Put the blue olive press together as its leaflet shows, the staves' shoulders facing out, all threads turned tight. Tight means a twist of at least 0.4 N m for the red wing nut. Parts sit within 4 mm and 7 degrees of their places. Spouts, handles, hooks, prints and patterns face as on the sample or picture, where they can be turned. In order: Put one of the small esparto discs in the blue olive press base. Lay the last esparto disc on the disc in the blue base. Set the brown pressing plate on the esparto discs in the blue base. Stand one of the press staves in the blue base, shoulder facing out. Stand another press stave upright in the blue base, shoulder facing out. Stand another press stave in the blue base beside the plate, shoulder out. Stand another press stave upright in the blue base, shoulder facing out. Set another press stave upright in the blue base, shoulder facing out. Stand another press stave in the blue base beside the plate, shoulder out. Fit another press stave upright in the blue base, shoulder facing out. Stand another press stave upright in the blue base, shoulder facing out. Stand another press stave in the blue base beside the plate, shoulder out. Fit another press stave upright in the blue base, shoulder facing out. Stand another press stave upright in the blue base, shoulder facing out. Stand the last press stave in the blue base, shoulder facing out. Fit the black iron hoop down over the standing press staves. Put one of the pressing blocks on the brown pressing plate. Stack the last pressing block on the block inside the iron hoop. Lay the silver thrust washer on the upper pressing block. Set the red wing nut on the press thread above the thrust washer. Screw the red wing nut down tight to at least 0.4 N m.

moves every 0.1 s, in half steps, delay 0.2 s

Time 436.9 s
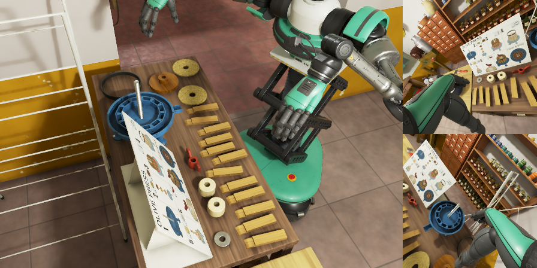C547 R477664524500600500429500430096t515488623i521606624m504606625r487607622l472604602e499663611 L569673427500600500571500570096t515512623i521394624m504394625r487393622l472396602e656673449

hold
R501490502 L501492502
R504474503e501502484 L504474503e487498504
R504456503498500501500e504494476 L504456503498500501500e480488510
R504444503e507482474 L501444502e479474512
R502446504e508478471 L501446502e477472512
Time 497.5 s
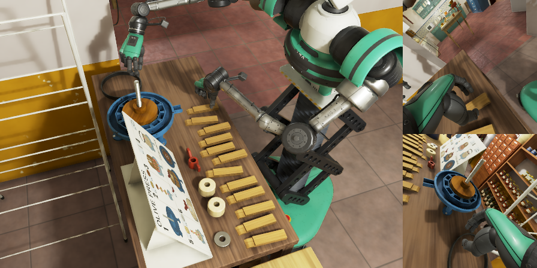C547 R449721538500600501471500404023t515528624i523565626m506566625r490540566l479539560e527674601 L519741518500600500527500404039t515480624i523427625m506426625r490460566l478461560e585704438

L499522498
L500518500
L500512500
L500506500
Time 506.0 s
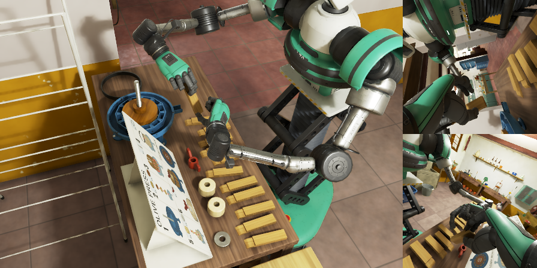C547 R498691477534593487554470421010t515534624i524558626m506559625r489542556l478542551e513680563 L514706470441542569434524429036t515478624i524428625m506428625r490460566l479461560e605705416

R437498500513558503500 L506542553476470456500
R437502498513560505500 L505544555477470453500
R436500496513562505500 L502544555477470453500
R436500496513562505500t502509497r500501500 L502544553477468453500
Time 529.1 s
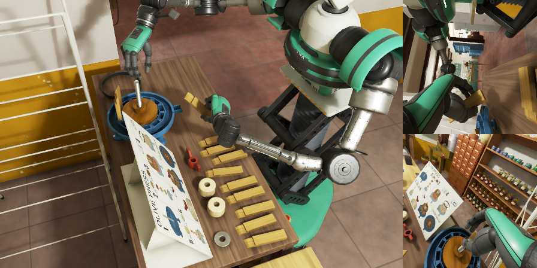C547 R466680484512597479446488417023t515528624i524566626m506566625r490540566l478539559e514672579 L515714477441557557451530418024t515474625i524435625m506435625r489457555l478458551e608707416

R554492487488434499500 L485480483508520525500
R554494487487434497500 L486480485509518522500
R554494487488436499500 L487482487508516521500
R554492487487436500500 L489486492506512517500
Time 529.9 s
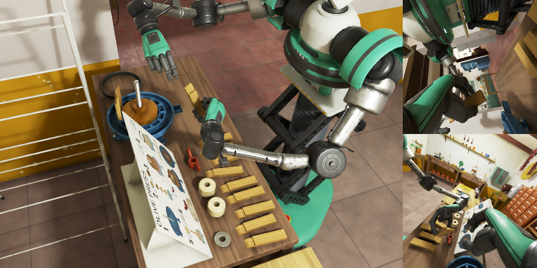C547 R489677479532593483534472410023t515528624i524566626m506566625r490540566l478539559e512676564 L510706473442533575427521435024t515474625i524435625m506435625r489457555l478458551e599704420

R536508491494464501500
R524512495497480499500
R512512496499492498500
R504508498
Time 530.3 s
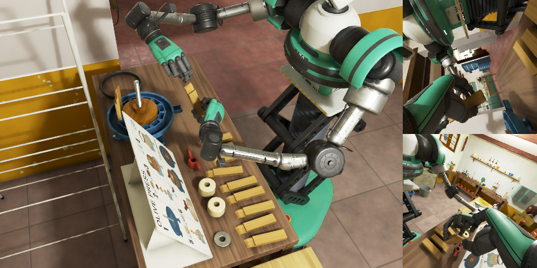C547 R497679477535593487557468424023t515528624i524566626m506566625r490540566l478539559e512676557 L510706473443532575426521435024t515474625i524435625m506435625r489457555l478458551e599704420

hold
hold
L502498499
hold
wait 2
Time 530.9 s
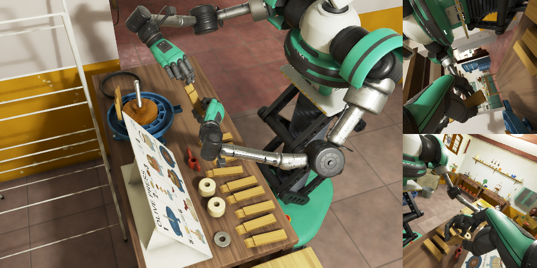C547 R497680477536592487557468425023t515528624i524566626m506566625r490540566l478539559e512677557 L510706472443532575427521435024t515474625i524435625m506435625r489457555l478458551e599704420

R503504501
R504510500
R506518499500498500500
R508526498498498501500
R512534496
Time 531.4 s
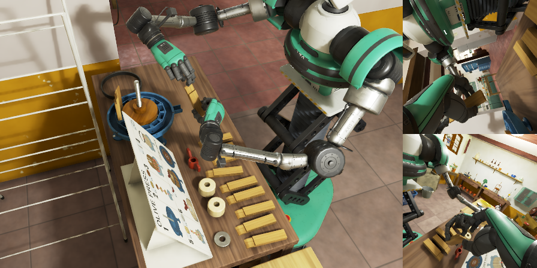C547 R498682477536592488557468425023t515528624i524566626m506566625r490540566l478539559e512678557 L510706472443532575427521435024t515474625i524435625m506435625r489457555l478458551e599704420

R513538496
R513536496
R512530496t500503500i500496500m500497500
R509520496t500505500i500494500m500495500
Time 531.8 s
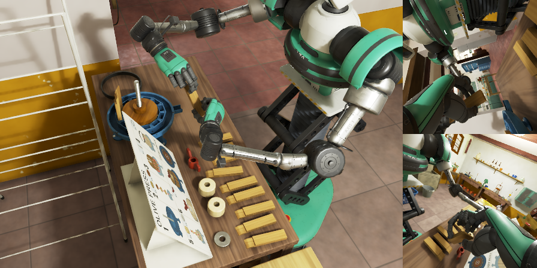C547 R500690476536593487558467425023t515528624i524566626m506566625r490540566l478539559e514682559 L510706472443532575427521435024t515474625i524435625m506435625r489457555l478458551e599704420

R505514497t500505500i500494500m500495500
Rt500505500i500495500m500495500
Rt500501500i500498500m500499500
Rt501505499i499497499m500498499r500500499
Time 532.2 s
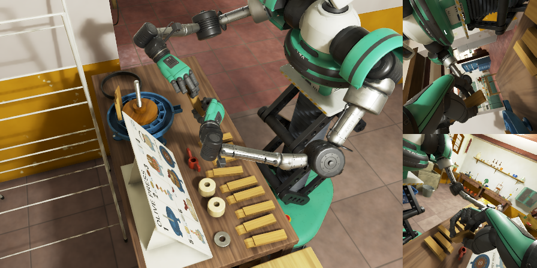C547 R502693475536593487558467425013t515533625i524560626m506561626r490540566l478539559e515684560 L510706472443532575427521435024t515474625i524435625m507435625r489457555l478458551e599704420

Rt501509497i499495498m500497498r500500497l501500497
Rt501508497
Rt501509497i499494498m500496498r500500497 Lt501492498i499504499m500503499
Rr500500497l501500498 Lt500497500i500501500m500501500
Rm500496499l500500498 Lt500501500i500499500m500499500
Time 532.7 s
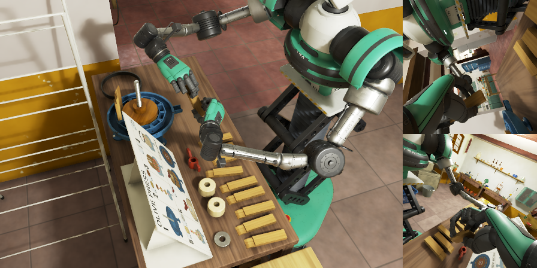C547 R502693475536593487558467425010t515534624i524559626m506560625r490540563l479539557e515684560 L510706473443532575427521435024t515474625i524435625m507435626r489457555l478458551e599704420

Rr500500497l500500498 Lt500501500i500499500m500499500
Rr500500497l500500498 Lt500502500i500498500m500498500
Lt500502500i500497500m500498500
Rr500501498l500501498 Lt500505500i500494500m500494500r500501501l500501501
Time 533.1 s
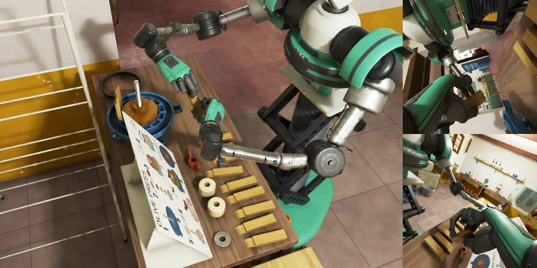C547 R502693475536593487558467425010t515534624i524559625m506559625r490540559l479540554e515684560 L510706473443532575427521435028t515476625i524434626m507433626r489457555l478458551e599704420

Lt500503500l501503503
Lr500502506l500501504
Rr499501499l500501499 Lt501499500r500501504l501501503
Lt501499499m500500499r500501507l501500506
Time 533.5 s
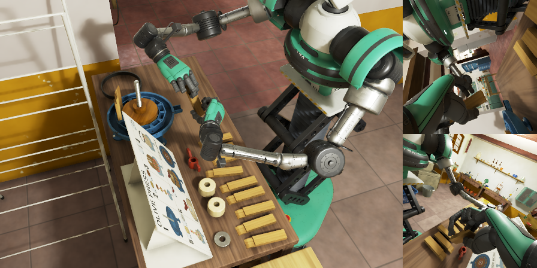C547 R502693475536593487558467425010t515534624i524559625m506559625r490541558l479541552e515684560 L510706472443532575427521435037t514480625i524428626m507428626r490458558l478461553e599704420

hold
Rt500508498r500501499l500501499 Lr500501505
Lr500500502
Lr500500501l500500501
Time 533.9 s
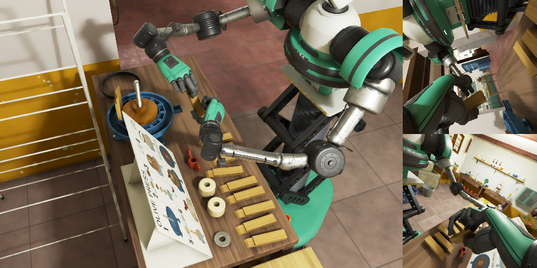C547 R502693475536593487558467425010t515534624i524559625m506559625r490542557l478542551e515684560 L510706472443532575427521435036t515479624i524428626m507428625r490459565l479461559e599704420

L504498496
L510494488
R497496504 L519492479498498496500
R492492506500502500500 L526494476496494493500
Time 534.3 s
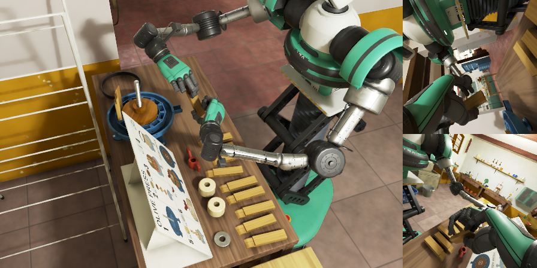C547 R502693475536593487558467425010t514534624i523558625m506559625r490542556l478542551e515684560 L510705471443532575427521435036t515479624i524428626m507428625r490459566l478461560e600704419

R479490508503508501500 L530504483492486484500
R468490507505518502500 L530516494488478472500e548502470
R452494502509532505500 L528530506485472461500
R442500495511544508500 L523538515482466455500
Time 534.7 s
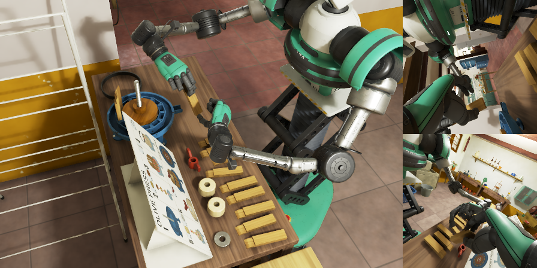C547 R498691476534593487553469421010t514534624i523558625m506559625r490542556l478542551e514682561 L516707468440543568436525427036t515479624i524428626m507428625r490459566l478461560e608705415

R435504490513552509500 L522542522481464453500
R432508489513556509500e495482522 L522542522481464453500i500501499
R430508485516558510500 L520542522481464453500t500499500m500501500
R430508485516560510500t502509498r500501500 L519542520480464452500
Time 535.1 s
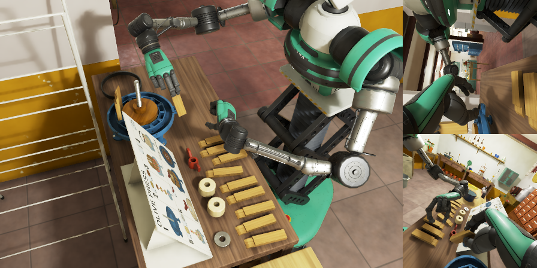C547 R484692475524596485524479405010t514534624i523558625m506559625r490542556l478542551e513680564 L521717471445570545466531411036t515479624i524428625m507428625r490459566l478461560e615704410

R431510483514560511500 L519544520480464452500
R429510484515560513500 L518544522480462452500
R429508484515560513500 L518544522481462453500
R431508483514558511500 L517542521481464453500
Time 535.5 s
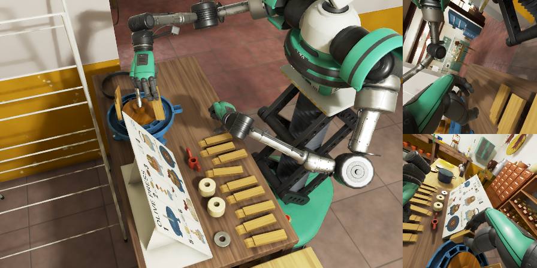C547 R469694472512599489484491402010t515534624i524559625m506559625r490543556l478542551e512676565 L525727474464591521500523403034t515478624i524429625m507429625r490459566l478461560e615702408

R432510485514556511500 L514542520482466455500
R436510487514552511500 L512538516485470461500
R444512494511542508500 L511526513490478471500
R452514502507530505500 L506516508494486483500
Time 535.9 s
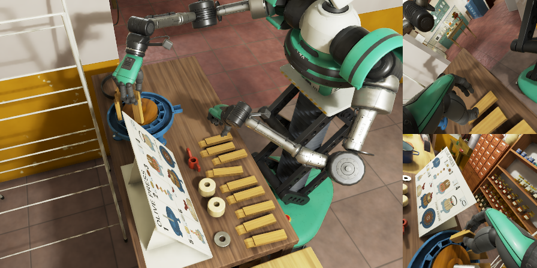C547 R454697470502600497447499415010t515534624i524559625m506559625r490543556l478542551e511672559 L529736477492600504528506404034t515478624i524429625m507429625r490459566l478461560e609701410

R464514509504516504500 L504506503496492493500
R476514514 L503502501
R486512512501502502500
R491508509
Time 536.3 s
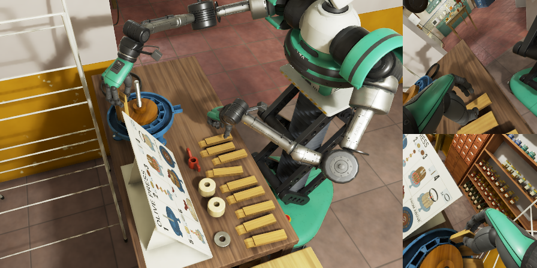C547 R446699471499600500436500423010t515534624i524559625m506559625r490543556l478542551e510671556 L531738478499600500535500406034t515478624i524429625m507429625r490459566l478461560e607702411

hold
hold
hold
hold
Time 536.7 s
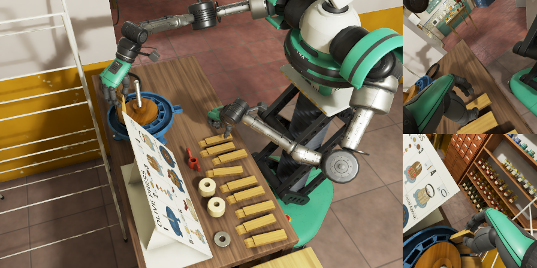C547 R445701472499600501436500424010t515534624i524559625m506559625r490543556l478542551e511672556 L531738478499600500535501406034t515478624i524429625m507429625r490459566l478461560e607702411

Ri500496499
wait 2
L500504500
R500500500502500499500 L500508500499502498500
R499502498504502498500 L501516502
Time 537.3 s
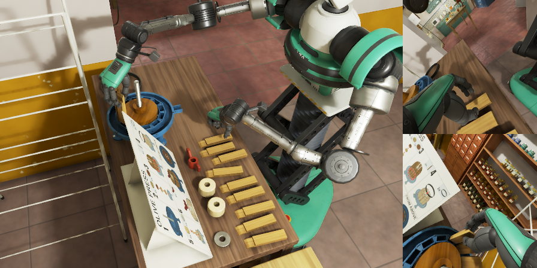C547 R445701472499600501436500424010t515534624i524559626m506559625r490543556l478542551e511672556 L531738478499600500535501406034t515478624i524429625m507429625r490459566l478461560e607702411

R501504497504502498500 L501522502
R501508497 L500526500
R500510500503502501500 L500526500
R500510500 L499522503
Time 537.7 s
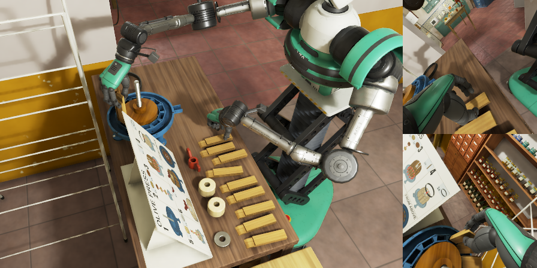C547 R445701472500600503435502424010t515534624i524559626m506559625r490543556l478542551e510671555 L531742478500600500534500406034t515478624i524429625m507429625r490459566l478461560e608703412

R500510500 L500516504
R500510500 L499508503
R501508502 L501504502t500498500i500501500m500502500
R501504502 L500502500t500493500i500507500m500504500
